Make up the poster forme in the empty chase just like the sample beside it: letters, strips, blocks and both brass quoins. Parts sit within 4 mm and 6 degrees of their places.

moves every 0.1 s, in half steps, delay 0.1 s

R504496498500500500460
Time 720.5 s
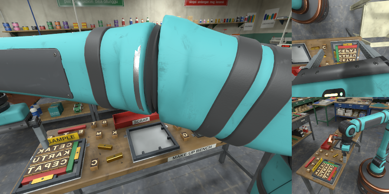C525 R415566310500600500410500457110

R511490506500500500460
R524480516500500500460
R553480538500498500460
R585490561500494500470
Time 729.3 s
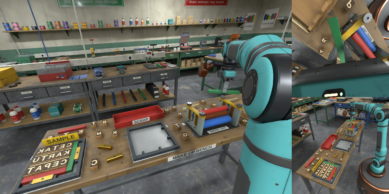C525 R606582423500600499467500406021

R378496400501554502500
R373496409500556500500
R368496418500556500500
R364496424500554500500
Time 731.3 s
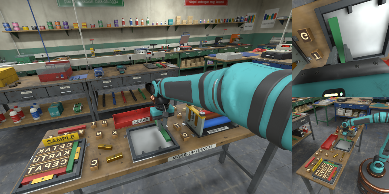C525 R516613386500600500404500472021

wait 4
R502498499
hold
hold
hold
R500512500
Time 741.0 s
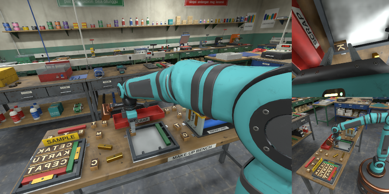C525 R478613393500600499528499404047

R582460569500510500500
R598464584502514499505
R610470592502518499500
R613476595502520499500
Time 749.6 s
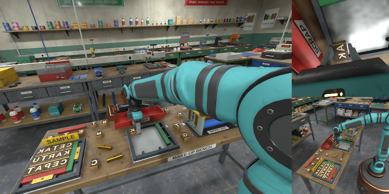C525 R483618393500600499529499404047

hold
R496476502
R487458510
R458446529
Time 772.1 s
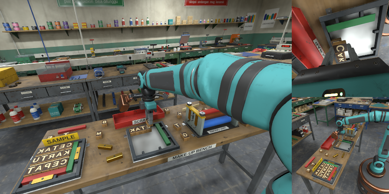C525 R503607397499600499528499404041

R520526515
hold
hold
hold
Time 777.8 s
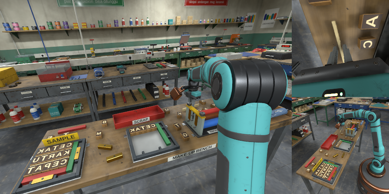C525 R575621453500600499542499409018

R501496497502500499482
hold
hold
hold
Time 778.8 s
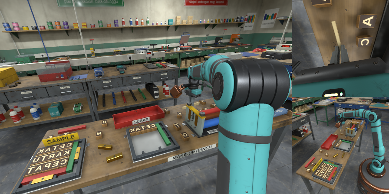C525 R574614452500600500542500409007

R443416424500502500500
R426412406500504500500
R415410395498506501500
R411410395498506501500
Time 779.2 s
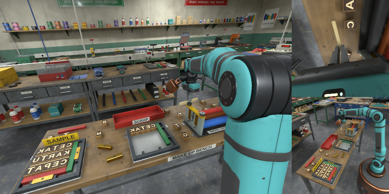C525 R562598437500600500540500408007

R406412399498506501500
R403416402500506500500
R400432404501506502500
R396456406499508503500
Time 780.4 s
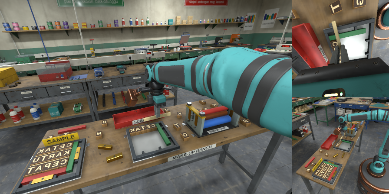C525 R505601391501600500529500404007

R419568459
R444552472
R472528486
hold
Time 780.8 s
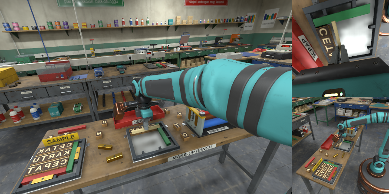C525 R494612385500600500529500404007

R499500498
hold
hold
R500514500
R499530498
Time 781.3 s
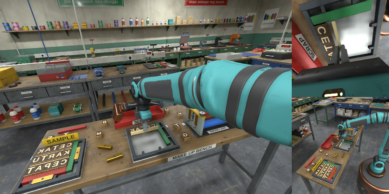C525 R493612385500600500529500404007

R500538500
R500532500
R500520500
hold
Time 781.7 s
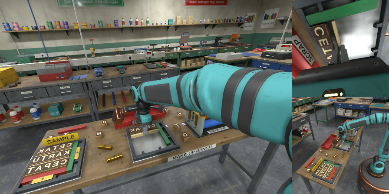C525 R493618385500600499529500404007

hold
hold
R501498497500502500510
R501498497500502500506
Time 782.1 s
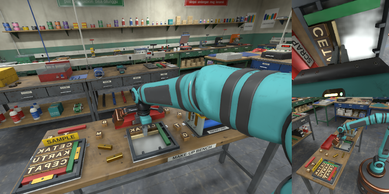C525 R493619385500600500528500404015

hold
R500498500
hold
hold
hold
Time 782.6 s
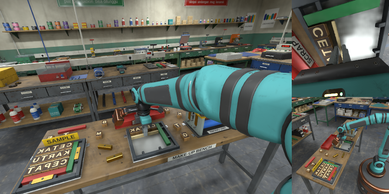C525 R493619386500600499528500404013

R502476499
R503454503
R513440516
R524444535
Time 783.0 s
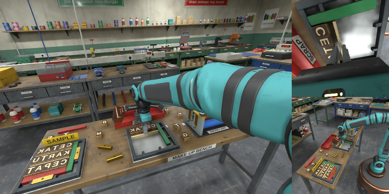C525 R494613386500600500528500404013

R544454566
R562462593500502500539
R575472613
R580482620
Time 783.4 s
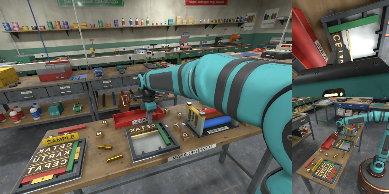C525 R503606401499600499527499404036

R581492622502502499500
R581498622501504497500
R581506622
R579512621
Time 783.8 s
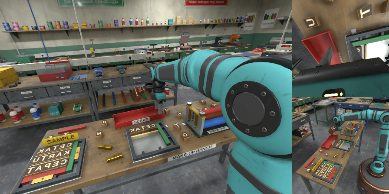C525 R518605424500600499525499403052

R570520607502502499500
R561524589
R541530559
R523532534
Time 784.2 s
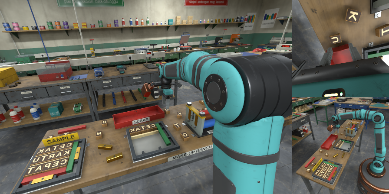C525 R529610442499600499525499403052

R508524514
R502510504
hold
hold
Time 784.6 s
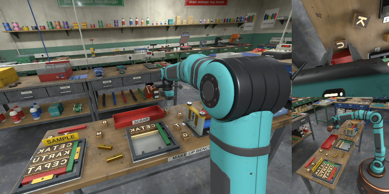C525 R531613444500600500525500403052

hold
R498514496
R498530496
R498534496
R499522498
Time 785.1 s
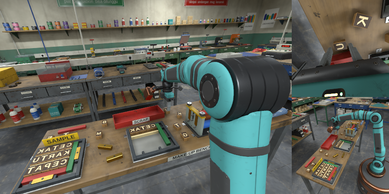C525 R531618444500600500525500403052

R499508498
hold
hold
R498498496500500500483
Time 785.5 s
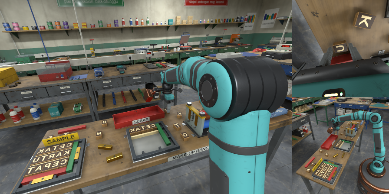C525 R530619444500600500525500403052

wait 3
R499498498500500500492
hold
hold
R499474498
R498450496
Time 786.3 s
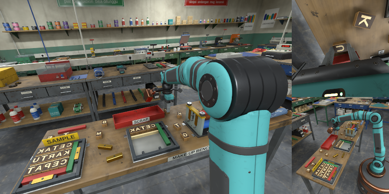C525 R530619443500600500525500403041

R493428488
R483426475
R462442447
R443460420
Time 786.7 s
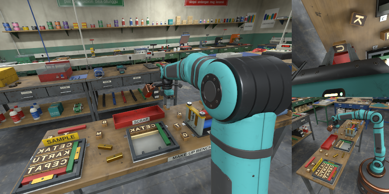C525 R529608441500600500525500403041

R427476397500498500500
R417480383
R412484377
R411486375498498501500
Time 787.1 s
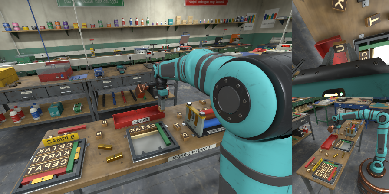C525 R515603423500600500526500403041

R411492375
R411500375498496501500
R411508375
R412516377
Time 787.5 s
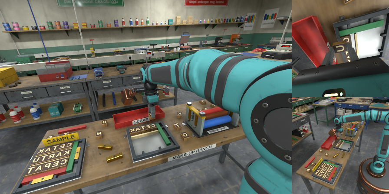C525 R499603400501600500527500404041

R417524383499498503500
R425530393
R443530420
R462526447
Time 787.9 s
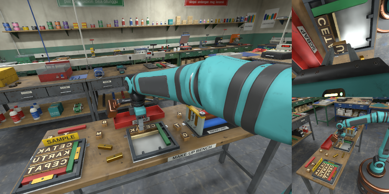C525 R485607380500600500528500404041

R482518473
hold
hold
hold
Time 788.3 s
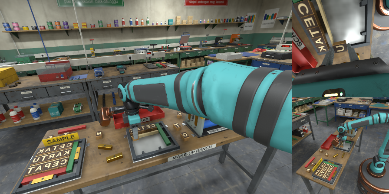C525 R481611375500600499528499404041

R499512498
R499526498
R498532501
R498526505
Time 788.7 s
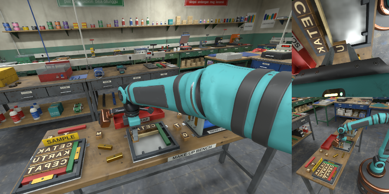C525 R481614375500600499528499404041

R495514513
R494506520
R492498521
R495498518
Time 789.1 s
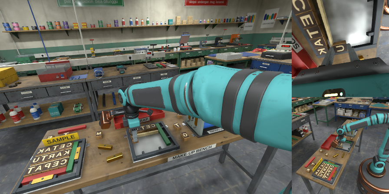C525 R480617378500600499528499404041

hold
hold
R501496497
hold
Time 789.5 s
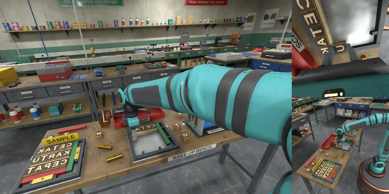C525 R479617379500600499528499404041

hold
hold
R499498498502500499510
R501498497502500499506
hold
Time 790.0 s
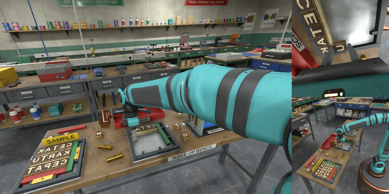C525 R479616379500600500528500404048

R502498499
hold
hold
hold
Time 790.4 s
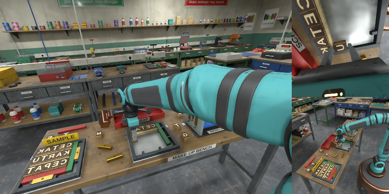C525 R479616379500600500528500404047

R485482500
R464466503
R424456507
R389458511500498500500
R362464514498496501500
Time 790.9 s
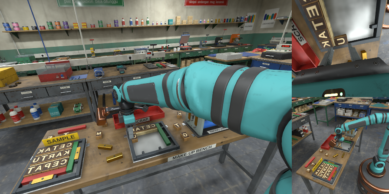C525 R470611380500600500528500404047

R350468517498496501505
R346474517501496502500
R343482516501496502500
R343490516501494502500
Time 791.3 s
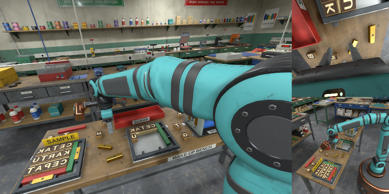C525 R443606383500600500531500405052

R344494517
R344498517500496500500
R346500517501496502500
R348502516499496503500
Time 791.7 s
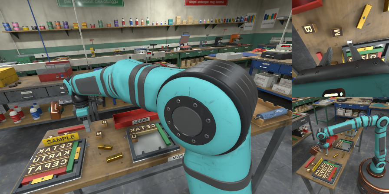C525 R414605386501600500533500406052

R357504516499496503500
R380512515
R411524510
R448534505
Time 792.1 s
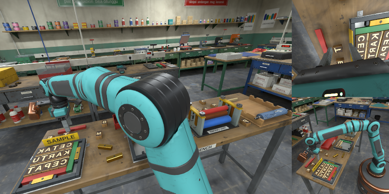C525 R389607389501600499535499406052

R475538502
R494528501
R502512499
hold
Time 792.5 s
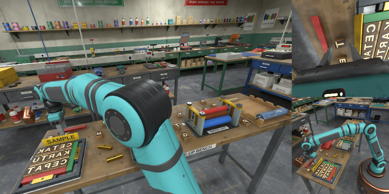C525 R384613389500600499535499406052

hold
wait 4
R504496500
hold
hold
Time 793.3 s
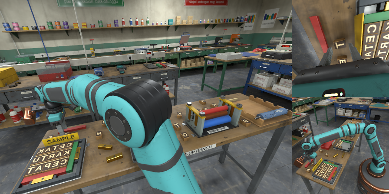C525 R384613390500600499535499406052

hold
R502514499
R503528501
R503532501
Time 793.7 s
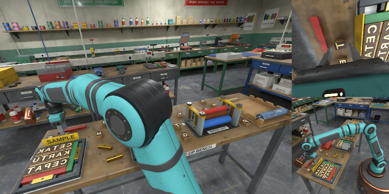C525 R384616390500600499535500406052

R503522501
hold
hold
hold
